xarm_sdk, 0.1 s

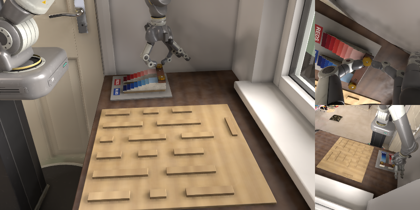R 500 287 73, 0 2 -100, 85 52 1, 20, tips 0 -24 158, 30 120 161, 0 20 161, -30 125 157. Camera 549 -877 548, -5 86 -50, 100 4 -2
arm.set_servo_cartesian([499.7, 286.6, 73.0, 179.4, -1.2, 121.3])
arm.set_gripper_position(112)
arm.move_thumb(0.0, -23.6, 157.9)
arm.move_index(30.3, 120.0, 161.1)
arm.move_middle(0.0, 19.7, 160.7)
arm.move_ring(-30.3, 124.7, 157.0)

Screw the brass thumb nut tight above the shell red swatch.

arm.set_servo_cartesian([499.5, 286.2, 72.3, 179.7, -1.6, 102.9])
arm.set_gripper_position(24)
arm.move_thumb(0.0, -19.0, 154.9)
arm.move_index(30.3, 116.4, 163.7)
arm.move_middle(0.0, 10.3, 155.7)
arm.move_ring(-30.3, 117.4, 163.3)
